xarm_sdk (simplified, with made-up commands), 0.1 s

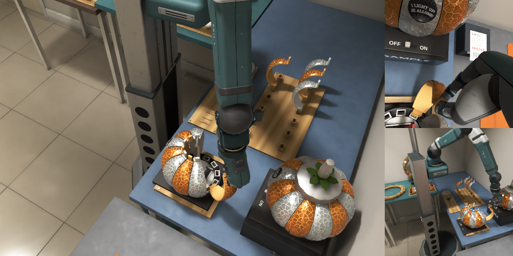R 335 -415 200, -36 30 -88, 62 -62 -47, 0, tips 15 38 124, 17 55 125, 7 45 63. Base. Camera 419 -863 978, -23 56 -79, 92 38 0
arm.set_servo_cartesian([334.5, -414.6, 200.3, -151.7, 2.1, 46.3])
arm.set_gripper_position(0)
arm.move_thumb(15.4, 38.5, 123.8)
arm.move_index(16.6, 54.7, 124.8)
arm.move_middle(6.6, 44.8, 62.9)
base.move(0.0, 0.0, 0.0)

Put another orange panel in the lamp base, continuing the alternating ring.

arm.set_servo_cartesian([334.4, -416.5, 196.6, -151.8, 2.0, 46.3])
arm.move_thumb(16.5, 46.6, 121.3)
arm.move_index(17.7, 46.0, 121.6)
arm.move_middle(6.6, 44.8, 62.8)
